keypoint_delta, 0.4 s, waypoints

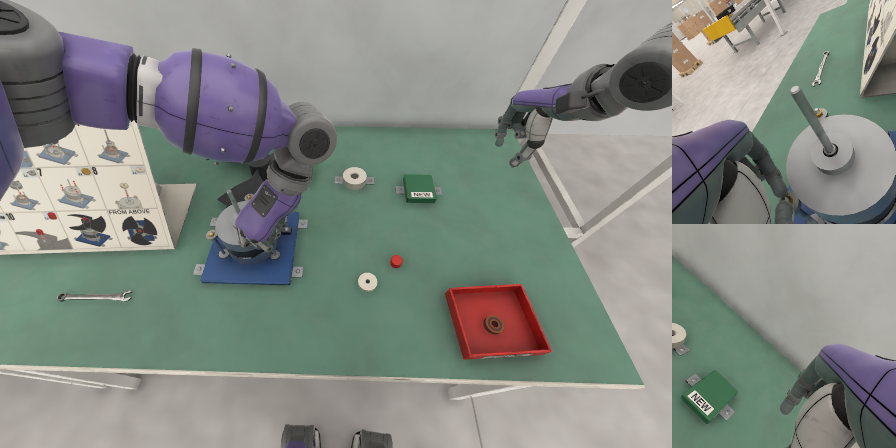R 304 336 395, 0 100 0, -15 0 99, 22, tips 15 21 124, 15 73 126, 7 43 74, -10 40 66. L -125 450 281, 0 100 7, 73 -5 68, 0, tips 18 -35 106, 19 -55 108, 7 -44 63, -10 -42 56. Base. Head 4 55. Camera 538, 0 82 57, 100 0 0

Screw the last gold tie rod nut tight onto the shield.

R500500500t500500500i500499500m500501499r500500500 L498500502500501495507501501t500500500i500501500m500499500r500499499 B500500500
